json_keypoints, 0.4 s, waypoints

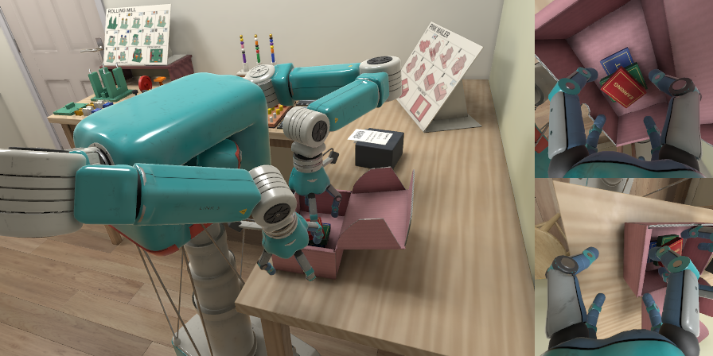R 393 -73 95, -14 38 -92, 42 86 29, 89, tips 0 -52 123, 51 0 123, 0 51 123, -51 0 123. L 341 60 81, 0 -1 -100, 75 66 -1, 88, tips 0 51 124, 53 0 124, 0 -50 124, -54 0 124. Base. Camera 749 -489 609, -59 62 -52, 76 64 -11
{"right": {"points": [410.3, -117.9, 205.3, 370.5, -119.7, 79.5, 416.4, -25.5, 111.3], "thumb": [0.0, -51.6, 123.4], "index": [51.1, 0.0, 123.4], "middle": [0.0, 51.3, 123.1], "ring": [-51.2, 0.0, 123.2]}, "left": {"points": [341.2, 61.8, 200.7, 381.0, 95.9, 80.1, 300.1, 25.1, 81.3], "thumb": [0.0, 51.2, 123.6], "index": [52.9, 0.0, 123.9], "middle": [0.0, -49.8, 123.8], "ring": [-54.3, 0.0, 123.6]}, "base": [0.0, 0.0, 0.000]}

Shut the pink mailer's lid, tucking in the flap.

{"right": {"points": [410.1, -118.0, 205.3, 370.3, -119.9, 79.5, 416.2, -25.5, 111.4], "thumb": [0.0, -51.8, 123.4], "index": [52.2, 0.0, 123.3], "middle": [0.0, 51.4, 122.9], "ring": [-51.5, 0.0, 123.2]}, "left": {"points": [364.7, 67.6, 274.4, 404.0, 114.5, 150.4, 310.4, 13.9, 159.0], "thumb": [0.0, 65.9, 123.5], "index": [65.9, 0.0, 122.9], "middle": [0.0, -65.7, 123.5], "ring": [-66.2, 0.0, 122.6]}}
